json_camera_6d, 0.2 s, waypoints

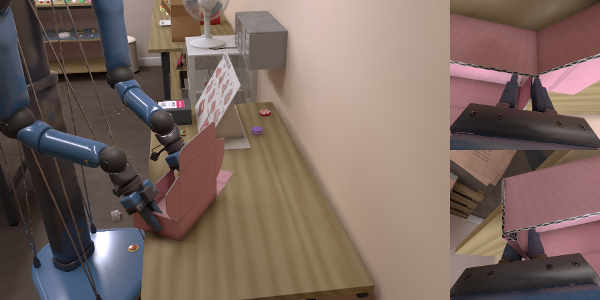R -188 211 1197, 52 82 24, 42 -49 76, 16. L -97 105 1377, 46 86 24, 43 -45 79, 29. Base. Camera 1569, -1 -87 -50
{"right": {"position": [-0.188, 0.211, 1.197], "rotation": [-0.743, 0.290, 0.603, 0.425, -0.492, 0.760], "gripper": 0.016}, "left": {"position": [-0.097, 0.105, 1.377], "rotation": [-0.781, 0.256, 0.570, 0.425, -0.450, 0.785], "gripper": 0.029}, "base": [0.000, 0.000, 0.000]}

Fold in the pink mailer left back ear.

{"right": {"position": [-0.188, 0.215, 1.197], "rotation": [-0.759, 0.286, 0.585, 0.433, -0.449, 0.782], "gripper": 0.000}, "left": {"position": [-0.096, 0.102, 1.374], "rotation": [-0.786, 0.249, 0.566, 0.424, -0.449, 0.787], "gripper": 0.036}, "base": [0.000, 0.000, 0.000]}
